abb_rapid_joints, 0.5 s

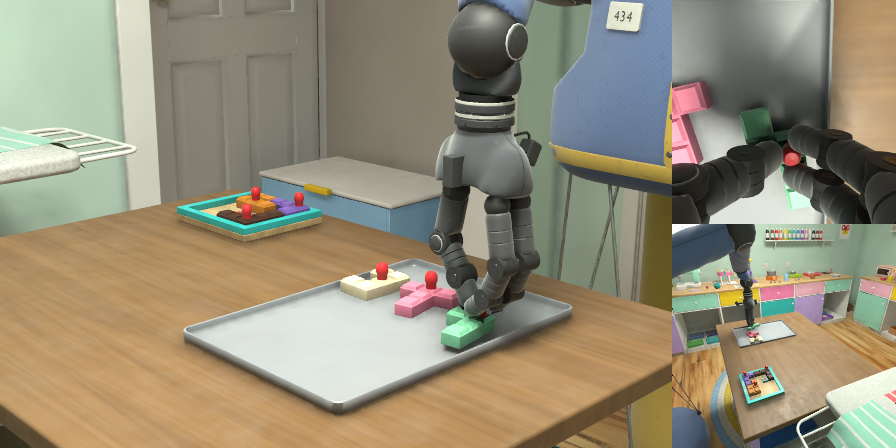R joints 111 4 -113 99 -66 17 98, 690 157 50, 1 0 -100, 4 100 0, 1, tips 0 -12 177, 15 12 179, -15 10 178. Torso joints 551. Camera 1444 832 408, -62 -74 -27, -77 64 -1
MoveAbsJ [111.1,3.7,-113.2,99.3,-65.6,16.6,97.5], vmax, fine, tool0;
g_MoveTo 0.8;
Set_thumb [0.0,-12.0,176.8];
Set_index [15.2,12.3,178.6];
Set_middle [-15.2,10.4,177.5];
Set_torso [551.5];

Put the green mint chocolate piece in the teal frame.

MoveAbsJ [113.7,4.0,-112.0,99.5,-66.6,19.4,97.5], vmax, fine, tool0;
g_MoveTo 0.5;
Set_thumb [0.0,-8.1,175.2];
Set_index [15.2,8.4,177.2];
Set_middle [-15.2,8.5,176.8];
